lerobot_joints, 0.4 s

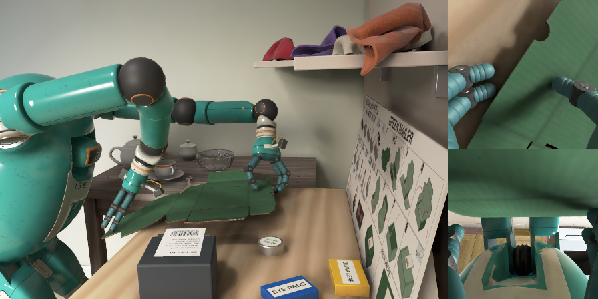R joints 126 41 -111 123 -58 51 -3, 240 -32 793, -49 2 -87, -4 -100 0, 126, tips 0 -75 145, 12 75 146, -12 74 147. L joints 102 30 -56 46 -84 79 -114, 659 6 845, -2 -46 -89, -84 -48 27, 59, tips 0 39 137, 12 -37 138, -12 -37 138. Torso joints 393. Base. Camera 595 -1070 1192, -5 98 -21, 100 4 -4
{"right_j1.pos": 125.8, "right_j2.pos": 40.5, "right_j3.pos": -111.0, "right_j4.pos": 122.5, "right_j5.pos": -57.5, "right_j6.pos": 51.1, "right_j7.pos": -3.4, "right_grip.pos": 100, "right_thumb_x.pos": 0.0, "right_thumb_y.pos": -75.3, "right_thumb_z.pos": 145.1, "right_index_x.pos": 11.5, "right_index_y.pos": 75.1, "right_index_z.pos": 146.0, "right_middle_x.pos": -11.5, "right_middle_y.pos": 74.0, "right_middle_z.pos": 146.5, "left_j1.pos": 101.7, "left_j2.pos": 30.3, "left_j3.pos": -55.9, "left_j4.pos": 45.7, "left_j5.pos": -84.5, "left_j6.pos": 79.3, "left_j7.pos": -114.1, "left_grip.pos": 47, "left_thumb_x.pos": 0.0, "left_thumb_y.pos": 39.0, "left_thumb_z.pos": 137.1, "left_index_x.pos": 11.5, "left_index_y.pos": -37.0, "left_index_z.pos": 137.7, "left_middle_x.pos": -11.5, "left_middle_y.pos": -37.1, "left_middle_z.pos": 138.4, "t1.pos": 393.2, "forward.pos": 0.0, "left.pos": 0.0, "turn_left.pos": 0.0}

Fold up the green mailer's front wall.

{"right_j1.pos": 128.3, "right_j2.pos": 42.8, "right_j3.pos": -108.9, "right_j4.pos": 124.1, "right_j5.pos": -55.2, "right_j6.pos": 53.0, "right_j7.pos": -3.4, "right_grip.pos": 100, "right_thumb_x.pos": 0.0, "right_thumb_y.pos": -74.3, "right_thumb_z.pos": 145.9, "right_index_x.pos": 11.5, "right_index_y.pos": 73.9, "right_index_z.pos": 146.8, "right_middle_x.pos": -11.5, "right_middle_y.pos": 73.1, "right_middle_z.pos": 146.8, "left_j1.pos": 99.6, "left_j2.pos": 33.2, "left_j3.pos": -56.0, "left_j4.pos": 53.4, "left_j5.pos": -84.7, "left_j6.pos": 78.5, "left_j7.pos": -110.0, "left_grip.pos": 47, "left_thumb_x.pos": 0.0, "left_thumb_y.pos": 38.5, "left_thumb_z.pos": 136.6, "left_index_x.pos": 11.5, "left_index_y.pos": -37.3, "left_index_z.pos": 137.8, "left_middle_x.pos": -11.5, "left_middle_y.pos": -36.6, "left_middle_z.pos": 137.6, "t1.pos": 394.0, "forward.pos": 0.1, "left.pos": -0.2, "turn_left.pos": 0.0}
